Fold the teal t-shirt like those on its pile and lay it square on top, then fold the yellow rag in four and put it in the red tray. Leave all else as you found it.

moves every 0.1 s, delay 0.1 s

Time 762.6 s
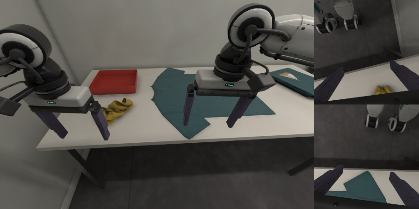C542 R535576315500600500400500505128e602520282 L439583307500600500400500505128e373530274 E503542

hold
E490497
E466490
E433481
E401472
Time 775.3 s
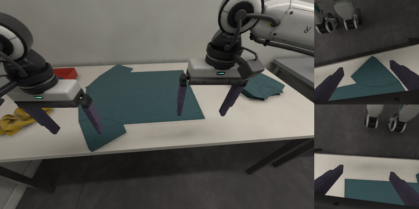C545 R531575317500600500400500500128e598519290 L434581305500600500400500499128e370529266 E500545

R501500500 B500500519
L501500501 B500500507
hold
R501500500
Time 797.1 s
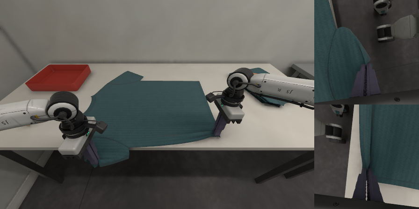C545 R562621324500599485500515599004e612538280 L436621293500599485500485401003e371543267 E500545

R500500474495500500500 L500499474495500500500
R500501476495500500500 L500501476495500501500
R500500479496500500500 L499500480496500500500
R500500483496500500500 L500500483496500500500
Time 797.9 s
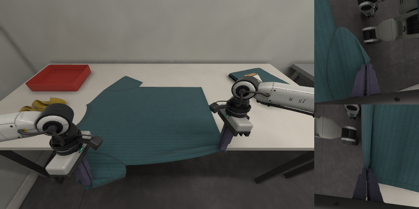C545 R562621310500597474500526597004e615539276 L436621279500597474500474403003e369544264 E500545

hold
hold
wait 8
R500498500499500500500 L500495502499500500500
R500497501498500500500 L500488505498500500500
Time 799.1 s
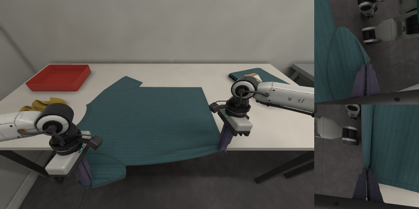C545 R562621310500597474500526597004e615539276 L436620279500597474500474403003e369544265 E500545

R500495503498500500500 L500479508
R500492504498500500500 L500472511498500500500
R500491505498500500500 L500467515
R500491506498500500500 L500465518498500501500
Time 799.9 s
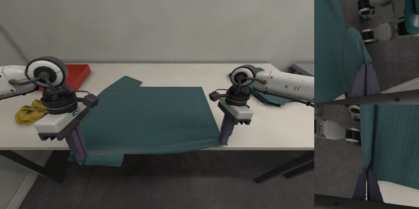C545 R562613315500595468500532595004e611536280 L436595294500595469500469405003e374534273 E500545

R501493510498500500500 L500481537497500500500
R500494511498500500500 L501482541498500500500e521485522
R500495511498500500500 L500484541498500500500e522478520
R500495510497500500500 L500485538499500501500e523476518
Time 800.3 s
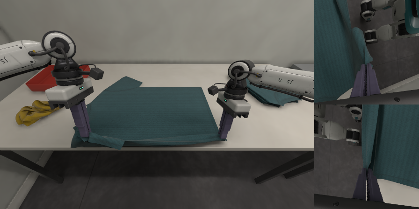C545 R562612319500594465500535594004e608536284 L436587310501593464500464407003e383528282 E500545

R500496507 L500489530499500501500e520481514
R500497504498500500500 L500493520499500500500e515488510
R500498502 L500496510499500500500e507495504
Le502500501
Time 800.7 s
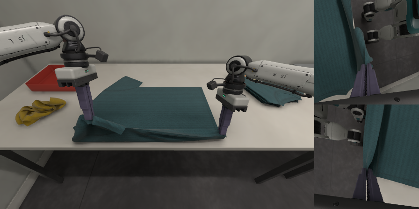C545 R562610321499593463500537593004e605536286 L436584320500593462500462407003e389523287 E500545

hold
hold
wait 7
L499500499 B501500499
R500500498 L499500498 B502500499
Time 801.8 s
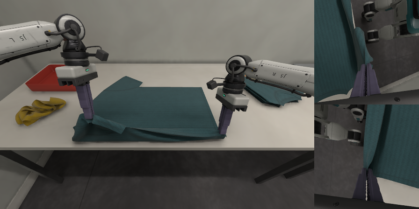C545 R562610321499593463500537593004e605536286 L436584320500593462500462407003e389523287 E500545

R500500497 L500500497 B503500499
R500500496 L500500495 B504500499
R499500495 L499500494 B505500499
R499500495 L499500494 B506500498
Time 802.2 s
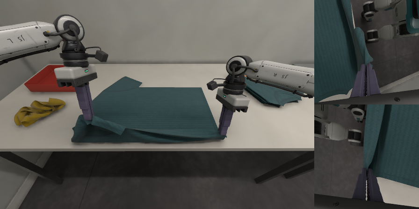C545 R562610320499593463500537593004e606536285 L436584318500593462500462407003e388523286 E500545

R499500494499499499500 L499500492 B507500498
R499500492 L499500491 B508500498
R498500492 L498500490 B509500497
R498500491 L498499489500499500500 B510500497
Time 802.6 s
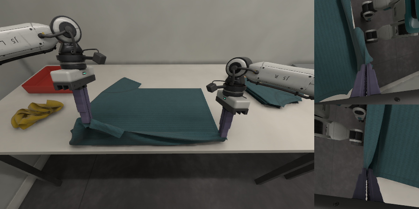C545 R562610317501593462500538593004e608536284 L435584315500593462500462407003e385523284 E500545

R498500490500500501500 L499499488 B511500497
R498500489500499501500 L498500487 B512500496
R498500489 L498500486 B513500496
R498500489 L498500486499499500500 B513500496
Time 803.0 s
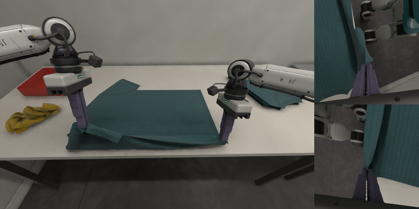C545 R561610313500593463498537593004e610536282 L435584309500593463501463407003e382523281 E500545

R498500488 L497500485 B513500496
R497500487500499500500 L497500483 B514500496
R497500486 L497500483500499500500 B515500496
R497500487499499500500 L497500483 B516500495
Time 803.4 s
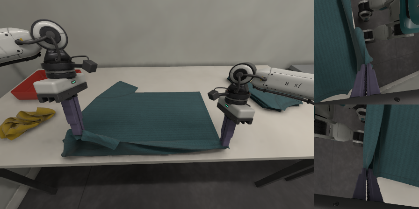C545 R559610307501593463498537593004e612536280 L434584302500593463502463407003e378524277 E500545

R497500486499499500500 L497500482499499500500 B516500495
R497500486 L498500482 B516500495
R497500485500499500500 L497500481499499500500 B516500495
R498500485 L497500481 B517500495
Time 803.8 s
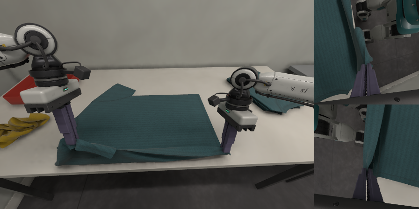C545 R558610301501593463497537593004e614536278 L432584294501593463504463407003e374524272 E500545

R498500485499499500500 L497499481500499499500e492497487 B517500495
R497500486499499500500 L497499481e491498486 B517500495
R497500485 L497500481499499500500 B517499495
R497500485500499500500 L498500481499499500500 B517499495
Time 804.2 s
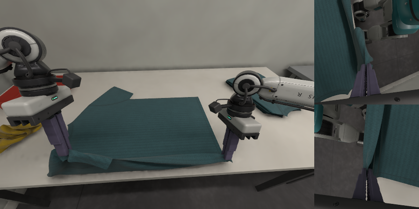C545 R557610294502593463495537593004e616537276 L431584286502593463505463407003e370525266 E500545

R497500486 L498500481499499500500 B517500495
R497500486499499500500 L497500481500499500500 B517500495
R497500486e502496498 L496500481500499500500 B516500495
R497500486499499500500e503497497 L497500482499499500500 B516500495
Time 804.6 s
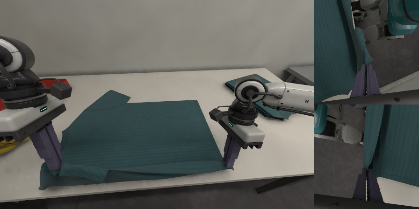C545 R556610288502593463494537593004e617536274 L430584277503593463506463407003e366526260 E500545

R497499486500499500500 L498499483499499500500 B515500495
R497500487500499500500 L498500483 B515500495
R498500487500499500500 L498500483500499500500 B515500496
R498500488499499500500 L498500484 B514500496
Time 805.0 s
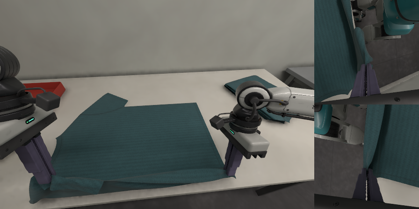C545 R554610282503593463492537593004e618536273 L429584270503593463507463408003e364527255 E500545

R498500489499499500500 L498500485499499500500 B513500496
R498500489 L499500485 B512500496
R498500490500499500500 L499500486 B512500497
R499500491 L498500487500499500500 B511500497
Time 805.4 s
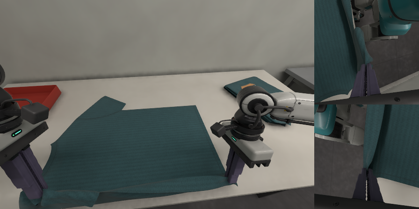C545 R554610277503593463491537592004e619536272 L428584263504593463509462408003e362528250 E500545

R499500491 L498499489 B510500497
R499500491 L499499489 B509500497
R499500492500499500500 L499500490 B508500497
R499500494 L499500492499499500500 B508500498
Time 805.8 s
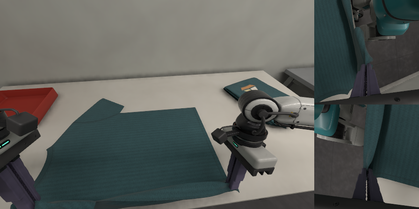C545 R553610273504593463490537592004e620537271 L428584258504593463510463408003e361529245 E500545

R499500495 L499500493 B507500498
R499500496499499500500 L499500494 B505500498
R499500497 L500500494 B504500499
R499499497 L500500495 B503500499
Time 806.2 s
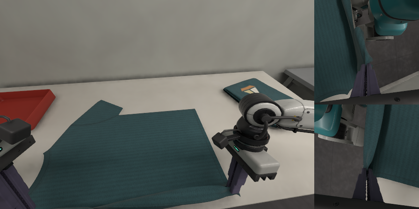C545 R553610271504593463489537592004e619537271 L427584255504592462511462408003e360530243 E500545

L499500498500499500500
B501500500
hold
L500500500
